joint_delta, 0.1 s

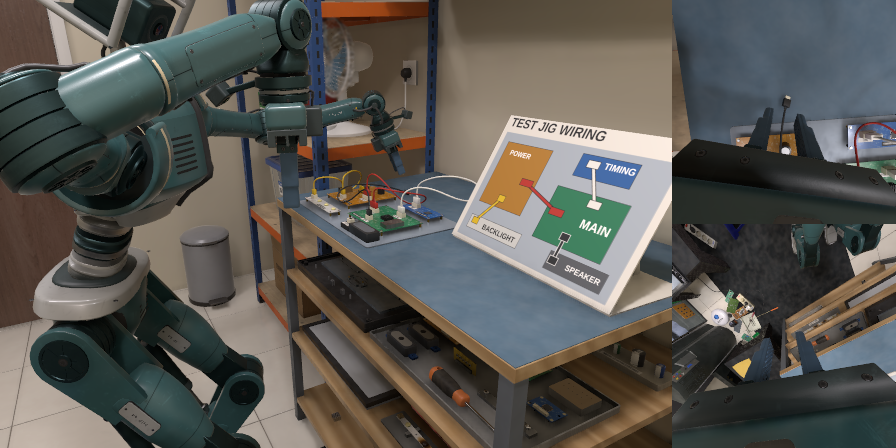R joints 149 75 -121 123 -63 105 -132, 315 -324 243, 0 0 -100, 0 100 0, 33. L joints 70 47 -52 60 -119 81 10, 634 444 83, 36 6 -93, 7 -100 -4, 30. Torso joints 334. Base. Camera 316 -963 424, 8 94 -33, 99 -10 -4

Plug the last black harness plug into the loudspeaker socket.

L514480477471471504481501 B500500500
